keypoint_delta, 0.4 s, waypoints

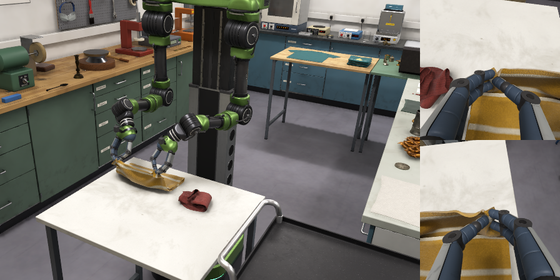R -369 814 1586, -28 80 -54, -89 0 46, 0, tips 0 -10 145, 12 5 147, -12 6 146. L -180 815 1489, -29 79 -54, -88 0 47, 0, tips 0 12 144, 12 0 146, -12 0 145. Base. Camera 1045, 2 41 91, 100 -4 0

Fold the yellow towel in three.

R533524564481447451473447455t500528484i500478488m500480490 L539525559464446465463446462t500476486i500519489m500517490 B500500500
